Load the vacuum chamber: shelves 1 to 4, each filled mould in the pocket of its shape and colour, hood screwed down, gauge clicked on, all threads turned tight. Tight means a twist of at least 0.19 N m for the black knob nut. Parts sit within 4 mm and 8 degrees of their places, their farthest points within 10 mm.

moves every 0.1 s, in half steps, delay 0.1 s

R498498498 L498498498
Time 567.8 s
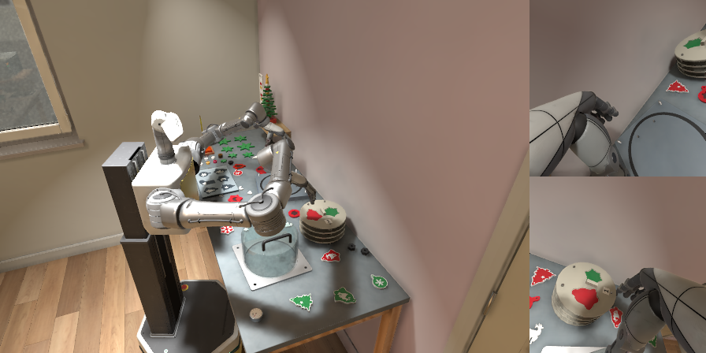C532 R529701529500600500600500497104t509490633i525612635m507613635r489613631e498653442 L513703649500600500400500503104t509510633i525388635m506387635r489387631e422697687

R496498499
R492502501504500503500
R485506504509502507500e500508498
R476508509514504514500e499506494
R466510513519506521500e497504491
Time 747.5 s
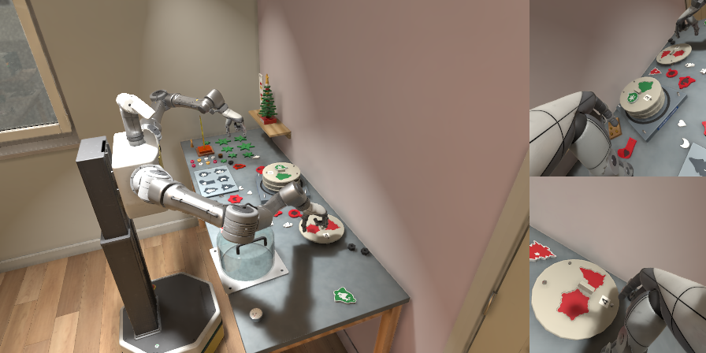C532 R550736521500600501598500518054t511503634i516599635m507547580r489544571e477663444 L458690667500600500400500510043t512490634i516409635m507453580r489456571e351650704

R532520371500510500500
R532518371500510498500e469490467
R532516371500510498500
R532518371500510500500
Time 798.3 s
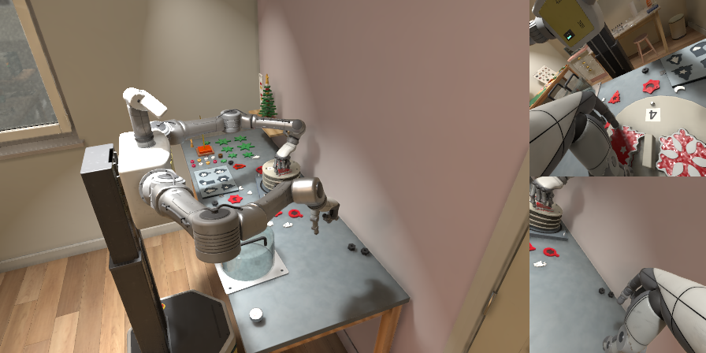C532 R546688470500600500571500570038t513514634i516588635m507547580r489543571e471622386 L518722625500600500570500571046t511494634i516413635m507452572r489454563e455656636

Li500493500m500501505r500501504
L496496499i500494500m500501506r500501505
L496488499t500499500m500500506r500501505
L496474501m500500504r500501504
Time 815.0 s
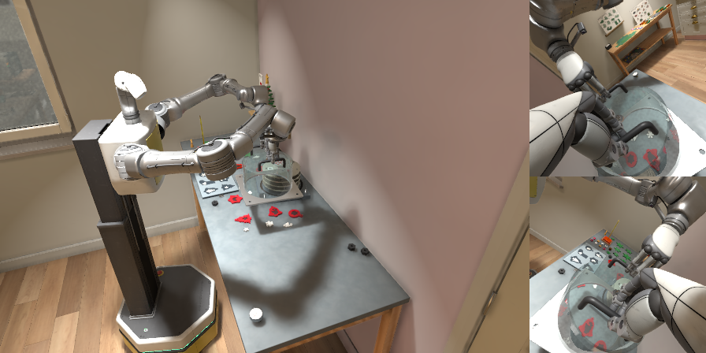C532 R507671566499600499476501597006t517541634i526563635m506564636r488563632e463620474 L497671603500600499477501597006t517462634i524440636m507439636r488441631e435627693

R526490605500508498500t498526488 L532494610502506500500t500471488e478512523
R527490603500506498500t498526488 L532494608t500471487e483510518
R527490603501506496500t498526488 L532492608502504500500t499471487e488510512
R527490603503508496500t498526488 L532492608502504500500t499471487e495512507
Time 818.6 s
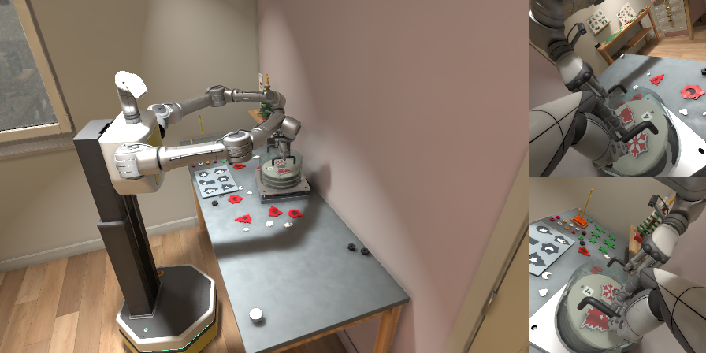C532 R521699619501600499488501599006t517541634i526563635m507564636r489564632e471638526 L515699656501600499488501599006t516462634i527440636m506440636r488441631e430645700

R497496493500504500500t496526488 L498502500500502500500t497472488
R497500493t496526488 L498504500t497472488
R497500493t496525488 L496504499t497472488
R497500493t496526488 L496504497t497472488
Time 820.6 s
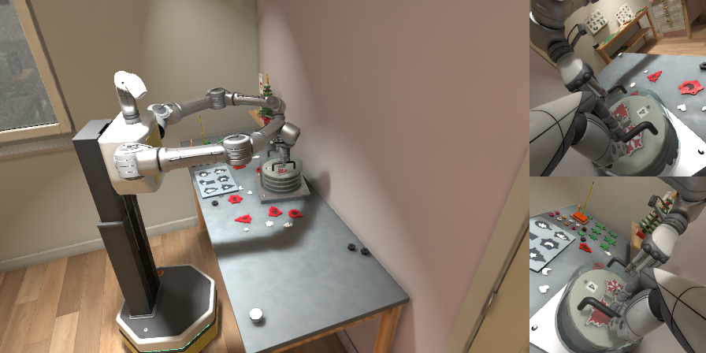C532 R521707619502600499489501599006t517540633i526562635m506563635r489563632e471641527 L516706656501600499490501599006t516462634i522440636m507440636r489441631e430648699

R497492493t496526489 Lt495472488
Rt496526489 Lt495472488
Rt496526489 L496494497t495472488
R495490495t496526489 L496490497500500500500t495472488
Rt496526489 Lt495472488
Rt496526489 Lt495472488
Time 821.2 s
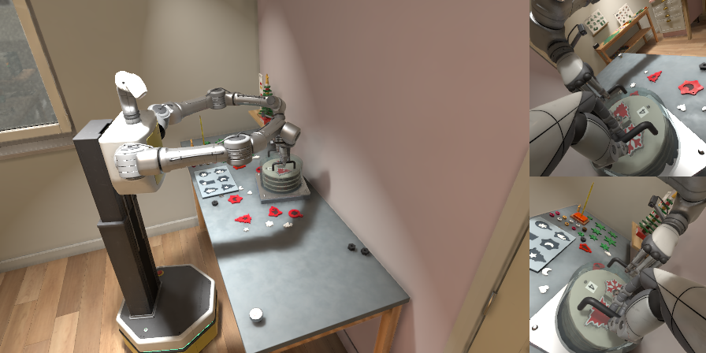C532 R521707619501600499488501599007t517540634i525562635m506563636r489563632e471641526 L516706656501600498490502599006t516462634i522440636m507440636r489441631e430648699

Rt496526489 L497492495t495472488
R495498495t497516494i498491497m500493497r500496499 L497498495t496483494i500514495m499507497r500501500
Rt499503499i500498499m500499499r500499500 Lt499497499i500502499m500501499r500501500
Rt500499500i500501500m500501500r500501500 Lt500501500i500499500m500499500r500499500
R497496495500500500500
Ri500501500m500501500r500501500 Li499500500m500499500r500499500
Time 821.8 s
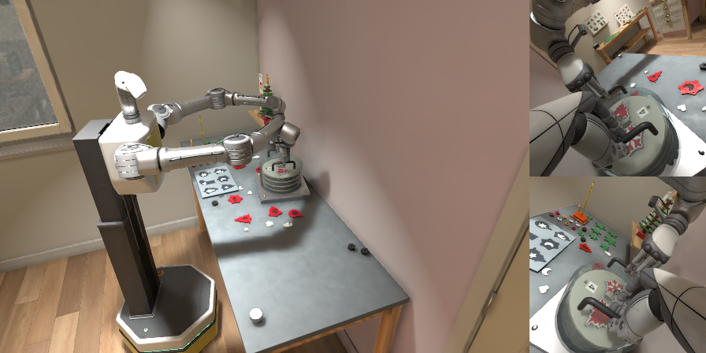C532 R521707619502600499489501599010t517538634i525564635m506565636r489564632e471641526 L515706656501600499490502599010t516464634i522438636m507438636r489440631e430648699

Rt500499500r500501500 Lt500500499i499499500r500498500
Rt499496500i500504500m500504500r500504500 Lt499503499i499496499m500496499r500496500
Rt499491500i500508500m500507500r500508499 Lt499507500i500490499m500492500r500491500
Rt498490500i500509500m500509500r500510499 Lt498510500i502489499m500490499r500489500
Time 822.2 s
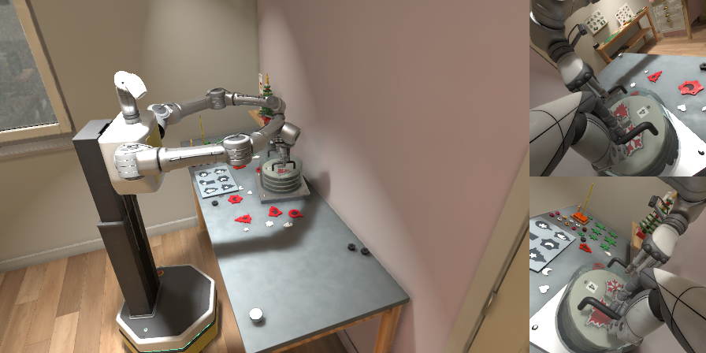C532 R521707619501600499489501599015t516536634i525567635m506567636r489567632e471641527 L515706656501600499490501599014t516466633i521436636m507436636r489437631e430648699

Rr500507500 Li503491500m500491500r500489500
R496498497 Lt499503501
hold
R497494495t500498500i499502500m500501499r500501500 L496494497t500501500i501498500m500497500r500497500
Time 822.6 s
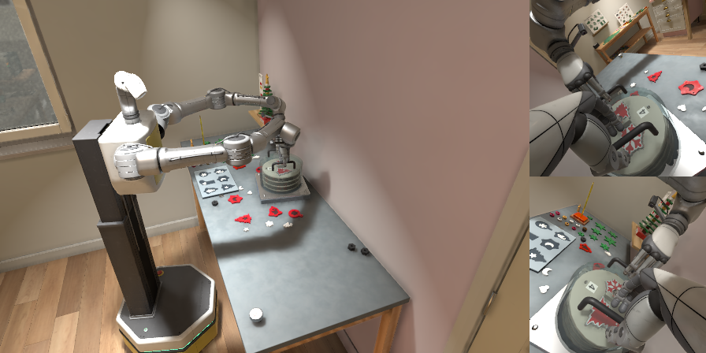C532 R521707619501600499489501599032t515527634i525575635m506575636r489576632e471641527 L515706656501600499490501599033t514474634i524425636m507425636r489425631e431648699

R499484494t499497500i499503500m500503499r500503500 L496484499t500502500i501497500m500497500r500497500
R499472494 L498472500502498500500
R497456495 L498456498
R496450497 L496450497
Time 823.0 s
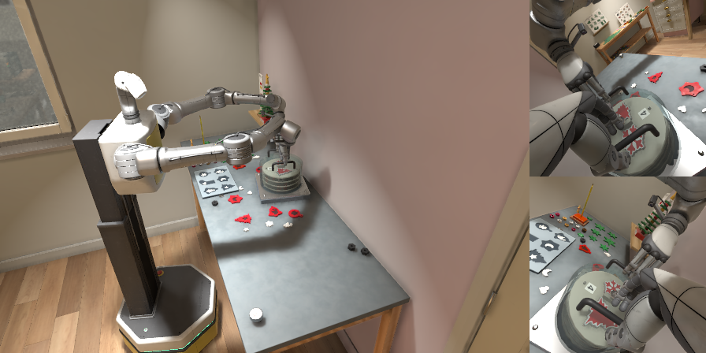C532 R521702618501600499489501599037t514524634i524577635m506578635r489579632e471639526 L516702656501600500489501599037t514476634i525422636m507422636r489422631e430646699

R496454497 L496454497
R496470497 L496470499
R496484497 L498484498
L498494498
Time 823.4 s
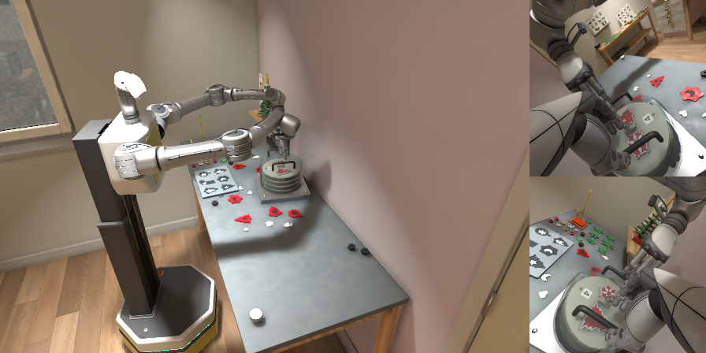C532 R521696618502600499489501599037t514524634i524578635m506578635r489579632e471636525 L515695656501600500489500599038t514476634i525422636m507422636r489422631e430643699

hold
hold
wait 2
R495498495 L497496495
R495498493 L499496494
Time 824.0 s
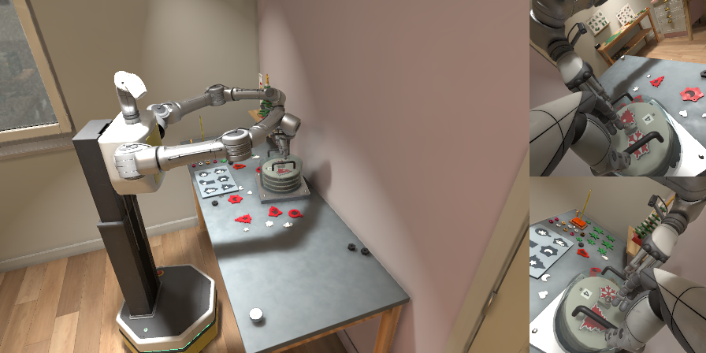C532 R521696618501600499488501599037t514524634i524578635m506578635r489579632e471636525 L515695656501600500489501599038t514476634i525422636m507422636r489422631e430643700

R497498493500502500500
hold
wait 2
Rt500498501i500503501m500498500r500499500
Rt498489502i498513502m499485491r499491496
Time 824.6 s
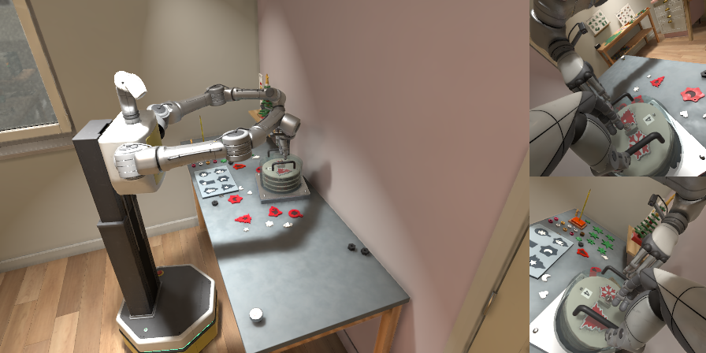C532 R521696618501600499489501599037t514524634i524578635m506578635r489579632e471636525 L515695656501600500489501599038t514476634i525422636m507422636r489422631e430643699

Rt496478501i495525501m499471471r499472479 L496498497
Rt496472499i495526499m500473459r500465457
Rt496477497i494521496m501487462r501477450
Ri496510497m501499477r501494464
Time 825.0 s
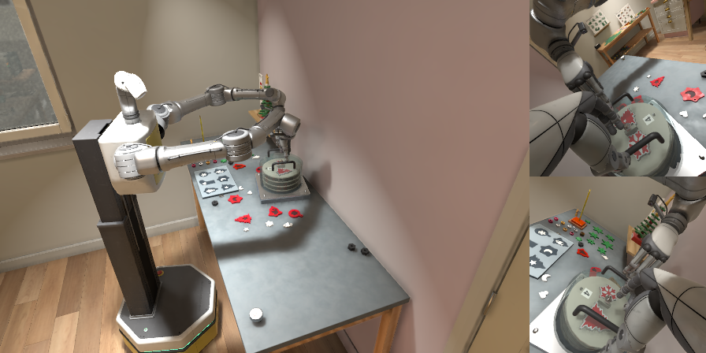C532 R521696618501600499489501599066t509495634i519608636m506547593r489542589e471636525 L515695656501600500489500599038t514476634i525422636m507422636r489422631e430643699

Rm501500488r501500486
Rm500499494r500501495
Rm500499497r500500497
hold
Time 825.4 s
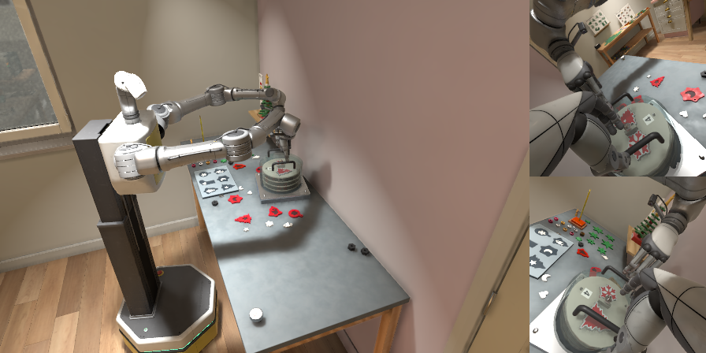C532 R521696618501600499489501599073t509490633i516612634m506547581r489543573e471636525 L515695656501600500489500599038t514476634i525422636m507422636r489422631e430643699

R492498497t501505501i500493501r500500499
R483500495500496498500t501508501i500490501e498496498
R467504491503490496500t502511501i500488501
R439510487503484492500t502511500i500490500
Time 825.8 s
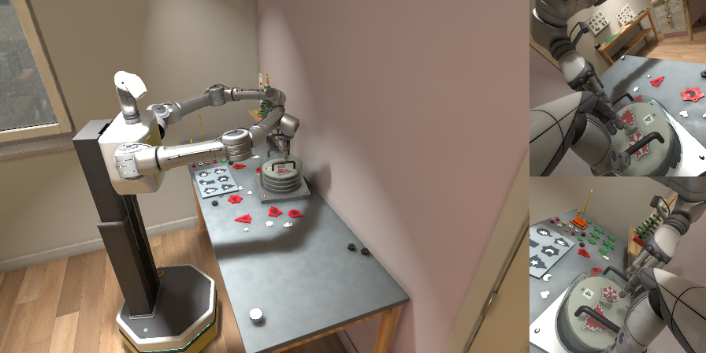C532 R518696617503600500486501599060t510498634i516601635m506547580r489543571e472634522 L515695656501600500489501599038t514476634i525422636m507422636r489422631e430643699

R414522483503478490500t502511500i500490500
R394536480504474488500t502510500i500490500e503498442
R384550476504472488500t502510500i500489500e502504448
R382560478504470488500t502511500i500495500e500510458
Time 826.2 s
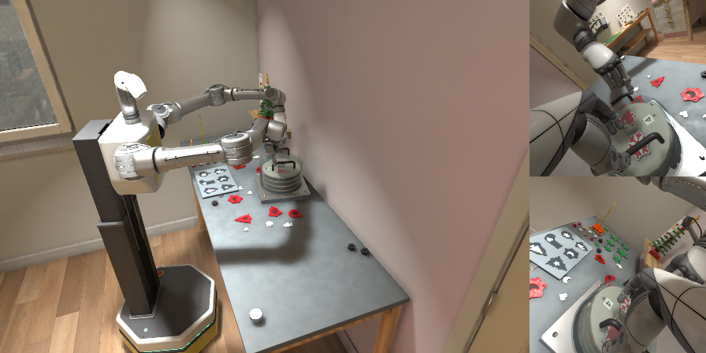C532 R502702614510599503472500596042t512510634i516590635m506547580r489543571e472633512 L515695656501600500489501599038t514476634i525422636m507422636r489422631e430643699

R384566478504470488500t501503500i500495500e501520468
R388564479505470491500t500502500i500496500e502524476
R386566477505470491500t500501500e501528478
R386566477507470491500e501528482
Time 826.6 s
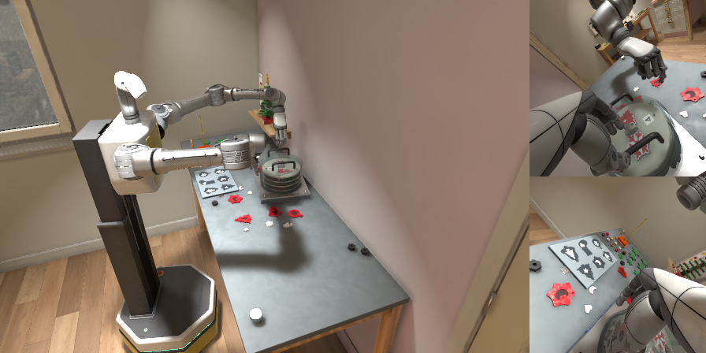C532 R479715611517598509453500588032t513516634i516583635m506547580r489543571e472634504 L515695656501600500489501599038t514476634i525422636m507422636r489422631e430643699

R386566477507470491500t500498500e502544488 Le507498493
R388564477507470491500t500506499i500492499m500500499r500500499
R386564477507470491500t500501500i499500500m501500500r500501500
R386566477509472491500t500504500i500498500m501500500
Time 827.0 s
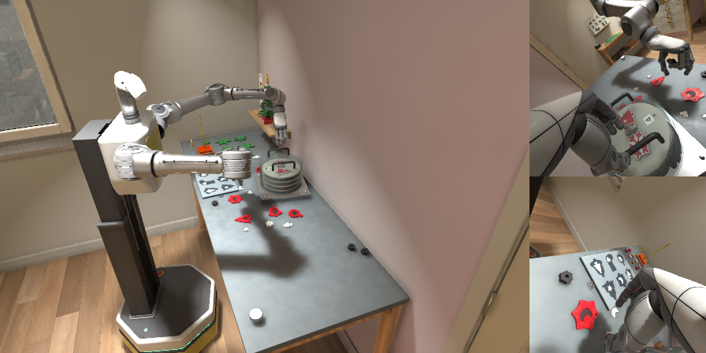C532 R457728607521596517435501576027t513519634i517578635m507547580r489543571e472642501 L515695656501600500489501599038t514476634i525422636m507422636r489422631e430642699

R390564477509472491500t500499500i500504500m500500501r500500501
R398560478509474493500i500502500
R414550483507476495500t500499500
R437536486505484497500
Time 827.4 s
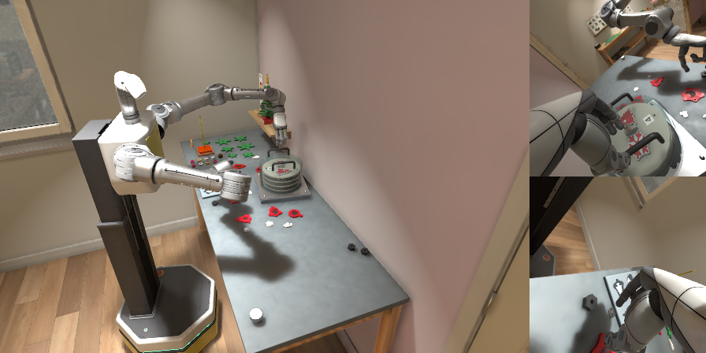C532 R436741603523594527422500563029t513519634i516582635m507547581r489543572e470663497 L515695656501600500489501599038t514476634i525422636m507422636r489422631e430642699

R463520492504490499500
R483508495
hold
hold
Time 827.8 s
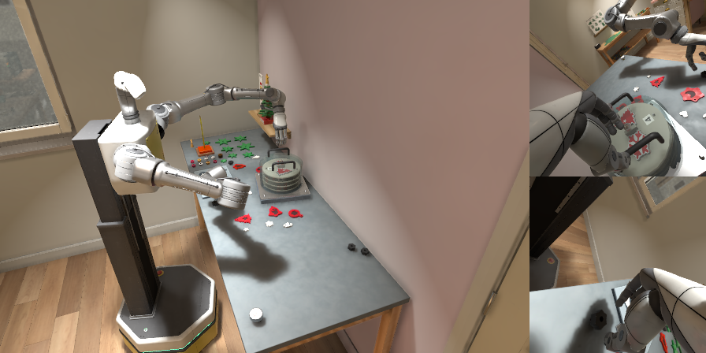C532 R429745602522593531418500558029t513519634i516582635m507547581r489543572e468671496 L515695656501600500489500599038t514476634i525422636m507422636r489422631e430642699

hold
hold
R498500498
R500500498
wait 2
R498500500
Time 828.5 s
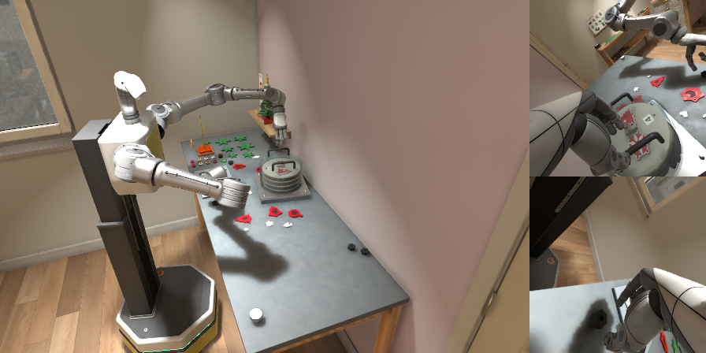C532 R429745602521593531418500558029t513519634i516582635m507547581r489543572e468670496 L515695656501600500489500599038t514476634i525422636m507422636r489422631e430642699

R498510500500496498500
R498520500500494498500
R498530502500494500500
R498538500500496500500t500502500i500499500
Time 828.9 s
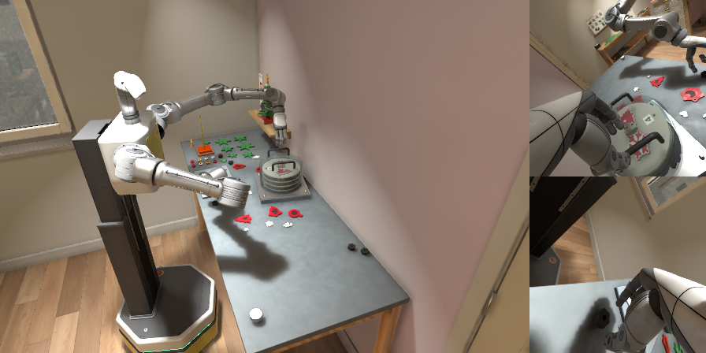C532 R429748602521593531417500556029t513519634i516582635m507547581r489543572e468671497 L515695656501600500489500599038t514476634i525422636m507422636r489422631e430642699

R498536498t501505500i500495500
R496526497t501508500i500492500
R496514497t502510500i500490500
Rt501510500i500489500
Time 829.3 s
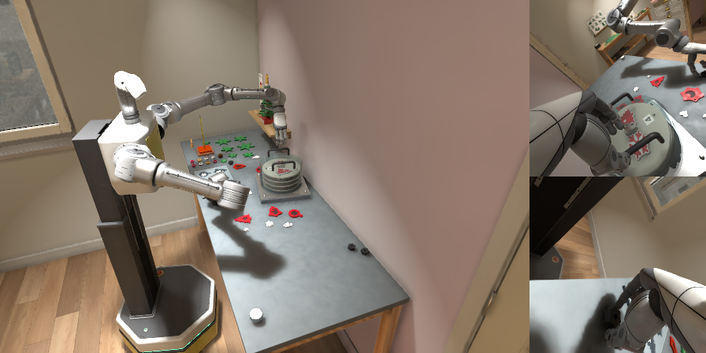C532 R429755602521593531416500555020t514525634i516576635m507547581r489543572e467674498 L515695656501600500489500599038t514476634i525422636m507422636r489422631e430642699

Rt500502499i500496499m500500499r500500499
Rt501516495i503482494m500500497r500500497
Rt503533487i506468486m500500496
Rt505542481i507461480r500500497
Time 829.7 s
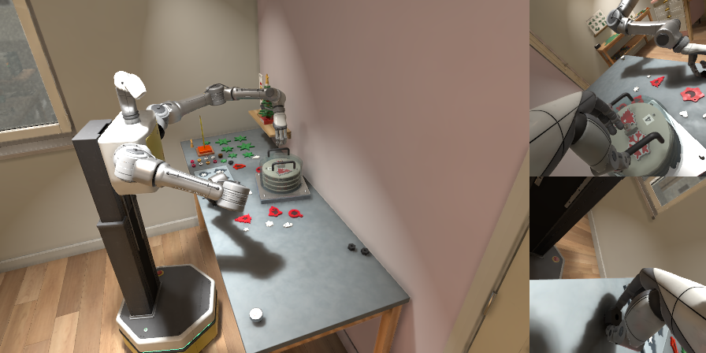C532 R429755602521593531416500555012t515530633i517570635m507547579r489544570e467675498 L515695656501600500489501599038t514476634i525422636m507422636r489422631e430642699

Rt505541481m500500497r500500497
Rt505542481i508461480m500500497r500500497
Rt505541480i507460479m500500497r500500497
Rt505541480m500500497r500501497
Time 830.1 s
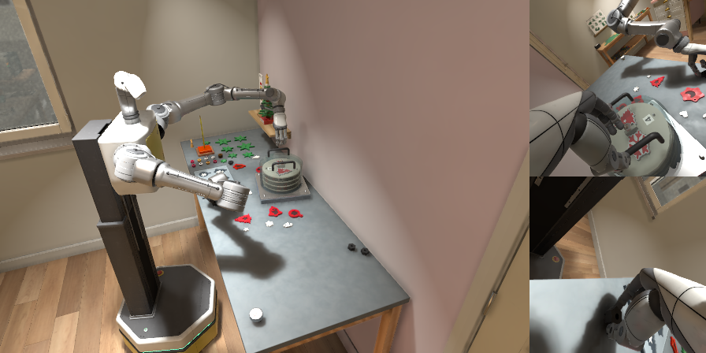C532 R429755602521593531416500555011t516531633i517570635m507547575r489544566e467675498 L515695656501600500489501599038t514476634i525422636m507422636r489422631e430642699

Rt505541480m500500497r500501497 L498494498
R498488498t505540481m500500497r500501497 L496484497
R498474498t505540481m500500497r500501497 L496468497
R498450500t505540481m500500497 L496440497
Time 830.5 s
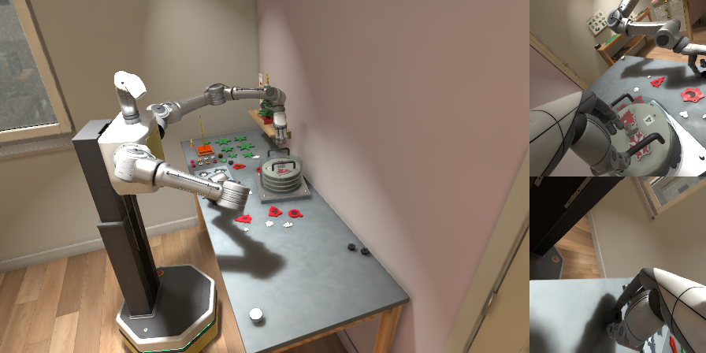C532 R429753602521593531416500555011t516532633i517570635m507547570r489545562e468673498 L515693656501600500489500599038t514476634i525422636m507422636r489422631e430641699

R496426499t505540481m500501498r500501499 L499414496
R498404500t505540482i507460480m500501498r500501499 L497390495
R498392498t505540482 L496376497e513446482
R498396498t505539482i507461480 L496370497e512438477
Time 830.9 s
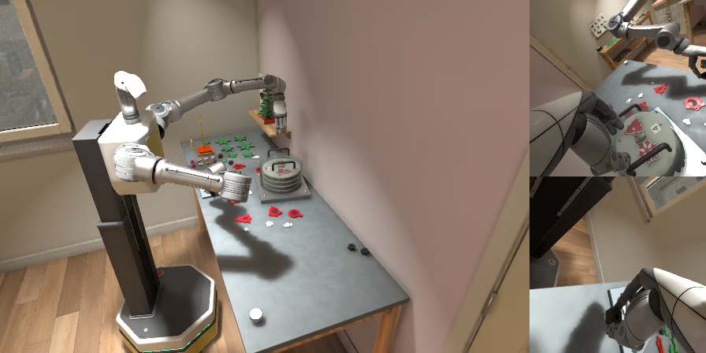C532 R429735603521592532416500555011t516532633i517570635m507548568r489546560e471659498 L515672656501600500489501599038t514476634i525422636m507422636r489422631e431633698

R496412497t504539482 L496370497
R496438499t504538483i507461481 L496368497
R498462500t504538483 L498372498
R498482498t504538483i507462481 L499384496
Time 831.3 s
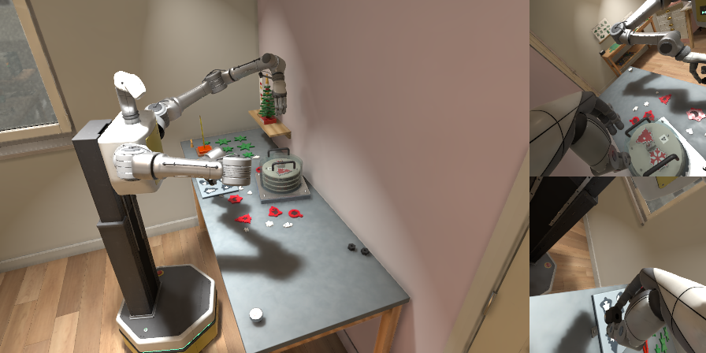C532 R429721603521593532416500555011t516532633i517570635m507548567r489546560e472646498 L515646656501600499489501599038t514476634i525422636m507422636r489422631e433621693

Rt504537483 L497400495e521448459
Rt504537484i507462482 L497426495
Rt504537484 L497452495
Rt504537484i507463482 L496478497
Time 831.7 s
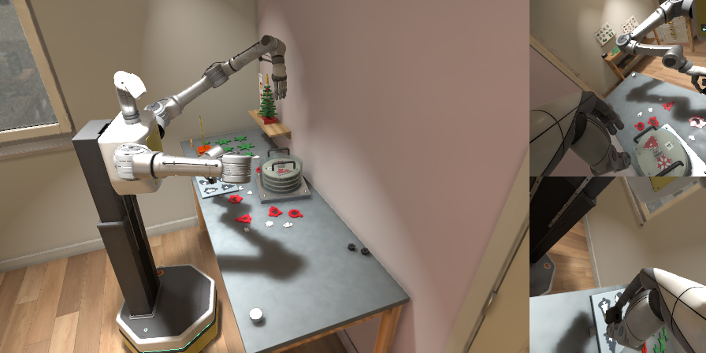C532 R429721602521593532416500555011t516532633i517570635m507548567r489546560e472645498 L515630656501600499489501599038t514476634i525422636m507422636r489422631e436613687

Rt504536484
Rt504536485i507463483
Rt504536485i507464483
Rt504535485
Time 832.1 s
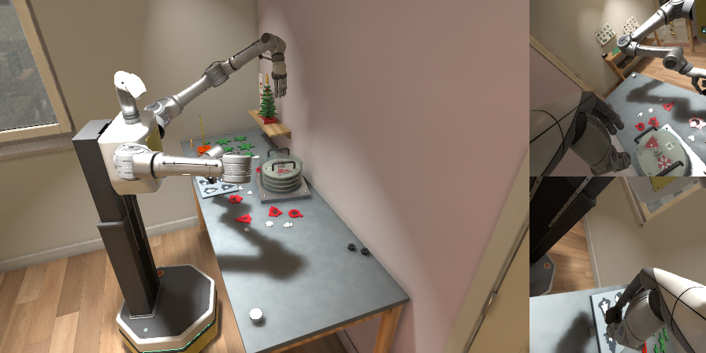C532 R429721603521593531416500555011t516532633i516570635m507548567r489546560e472645499 L515629656501600500489501599038t514476634i525422636m507422636r489422631e436612687

Rt504535485
Rt504535485i507465484
Rt504535485 L497500495
Rt504535485
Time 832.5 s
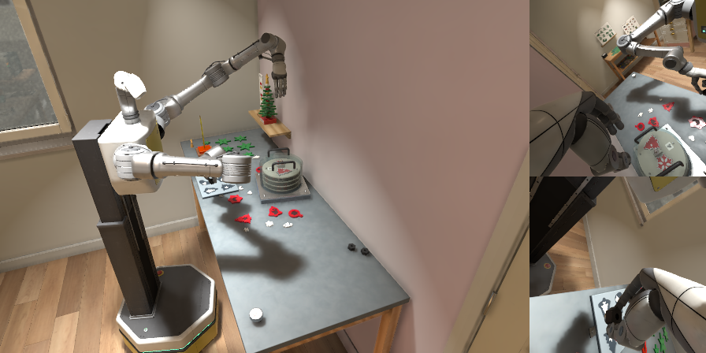C532 R429721603521593532416500555011t515531633i516570635m507548567r489546560e472645498 L515629656501600500489500599038t514476634i525422636m507422636r489422631e436612687

Rt504535485
Rt504535485i507465484
Rt504535485
Rt504535485 B501500505
Rt504535485 B504500518
Rt503535485 B509500536
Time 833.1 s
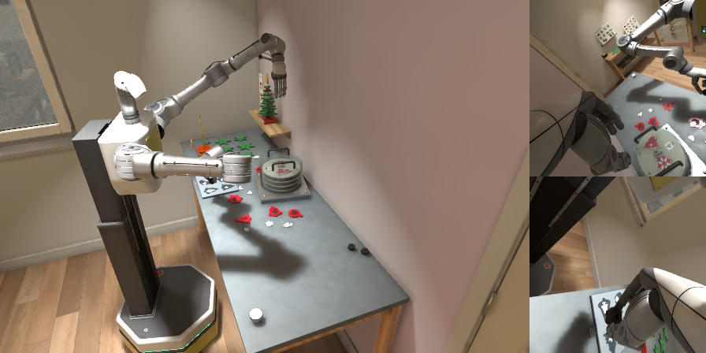C532 R429721604520592532415500553011t516531633i516570635m507548567r489546560e474645501 L514630658501600500487500599038t514476634i525422636m507422636r489422631e434612688

Rt503535485 B513501553
Rt503535485 B516501563
Rt503535485 B516501564
Rt503535485 B515501558
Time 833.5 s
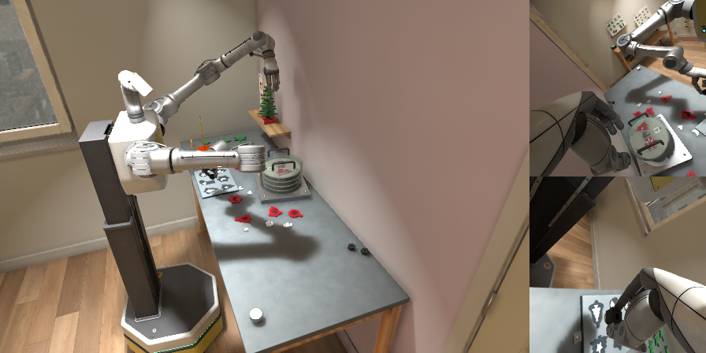C532 R428721616516593534409500541011t515531633i516570635m507548567r489546560e485645517 L505630682501600500473500596038t514476634i525422636m507422636r489422631e423612698

Rt503535485 B511501545
Rt503535485 B506500527
Rt503535485
Rt503535485
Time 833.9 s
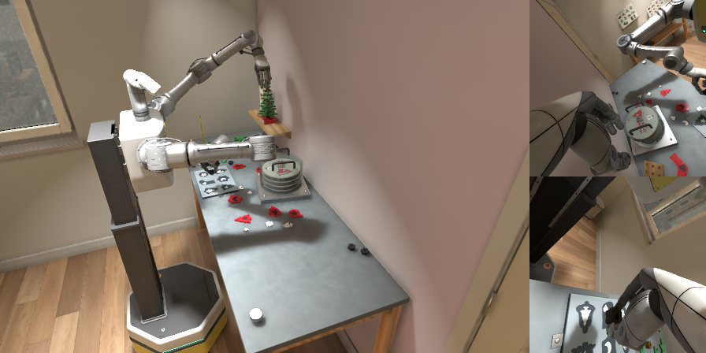C532 R426721625512593536405500530011t516531633i516570635m507548567r489546560e495645536 L494630699501600500462501593038t514476634i525422636m507422636r489422631e409612708

Rt503535485
Rt503535485
Rt503535485
Rt503535485
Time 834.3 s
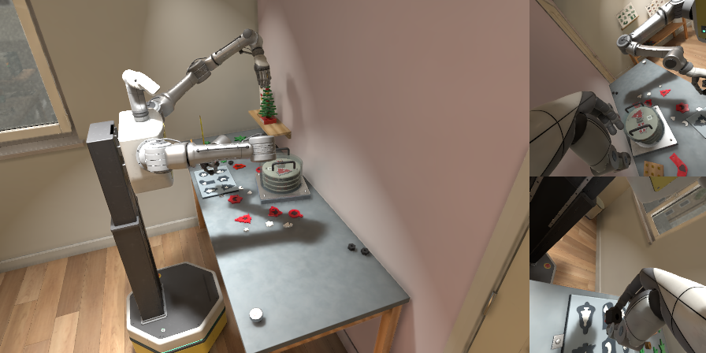C532 R426721624512593536405500530011t516531633i516570635m507548567r489546560e495645536 L494630698501600500463500593038t514476634i525422636m507422636r489422631e410612707

Rt503535485
Rt503535485
Rt503535485
Rt503535485
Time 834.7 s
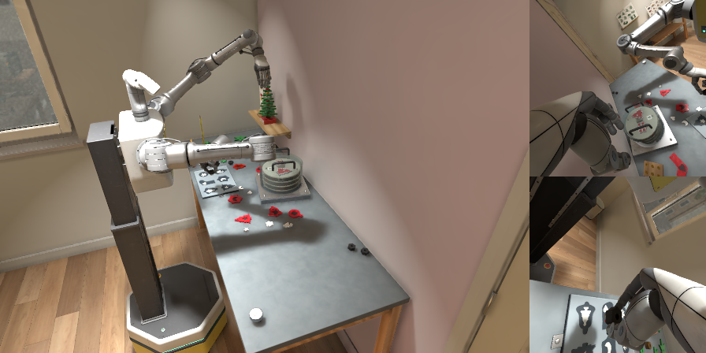C532 R426721624512593536405500530011t515531633i516570635m507548567r489546560e495645536 L494630698501600500463500593038t514476634i525422636m507422636r489422631e410612707

R498500498t503535485
R498508498t503535485e500506500 L498508498e509512495
R498524498t503535485e500522500 L497524495e509528495
R498542498t503535485e500538502 L497542495e509544495
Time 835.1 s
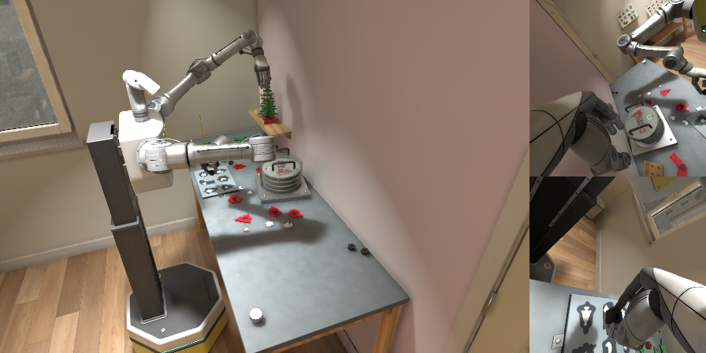C532 R426723624512593536405500530011t515531633i516570635m507548567r489546560e495648536 L494632698501600500463500593038t514476634i525422636m507422636r489422631e410615707

R498552498t503535485e500548502 L499552496e507552497
R498554498t503535485e500550500 L499554496e506552499
R498548498t503535485e500546500 L499548496e507548497
R499538496t503535486e500536500 L497538495e509544493
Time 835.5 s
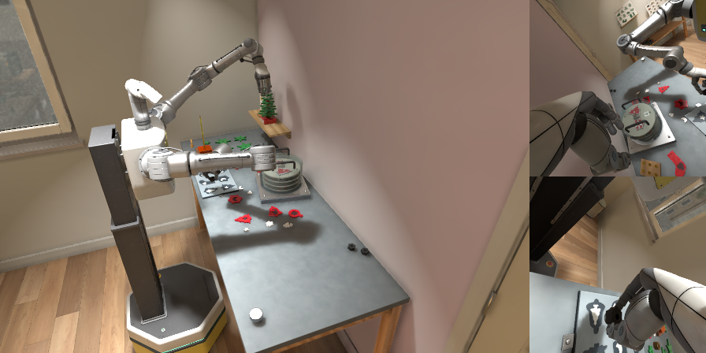C532 R426734625512593536405500530011t516531633i516570635m507548567r489546560e495659536 L495643698501600500463500593038t514476634i525422636m507422636r489422631e409625708

R499522496t502535486e500520500 L497522495e514532490
Rt502535485
Rt502535485
Rt502535485
